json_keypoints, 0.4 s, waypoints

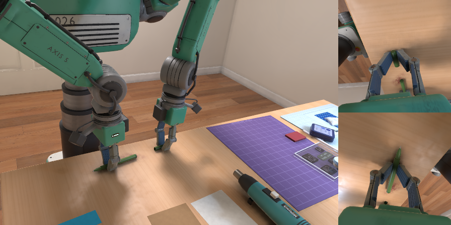R 434 -95 765, 0 5 -100, -100 1 0, 11. L 435 74 765, 0 -10 -100, 100 -1 0, 12. Camera 916 -345 1213, -66 58 -47, 61 78 11
{"right": {"points": [433.8, -101.2, 884.9, 449.0, -95.4, 765.0, 418.2, -95.0, 765.1]}, "left": {"points": [435.3, 85.1, 884.9, 451.3, 73.4, 765.5, 419.1, 73.8, 765.4]}}

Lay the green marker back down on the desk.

{"right": {"points": [433.3, -101.3, 881.7, 460.5, -95.8, 761.9, 406.4, -95.1, 761.8]}, "left": {"points": [435.3, 85.0, 883.5, 462.0, 73.2, 764.1, 408.5, 73.8, 764.0]}}
